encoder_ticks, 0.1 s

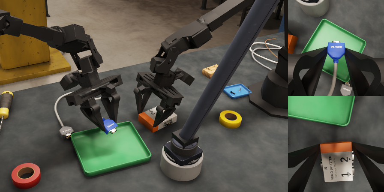R joints 74 20 103 7 43 157, 170 -23 31, -1 26 -97, 100 4 0, 66. L joints 60 12 108 29 72 63, 151 121 79, -48 -8 -87, -24 97 4, 33. Camera -448 470 636, 66 -50 -56, -57 -82 6
2891,2274,3216,2126,2543,3837,66,2736,2189,3276,2374,2872,2764,33

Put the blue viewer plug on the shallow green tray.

2891,2254,3202,2120,2569,3846,66,2736,2189,3276,2374,2872,2764,23
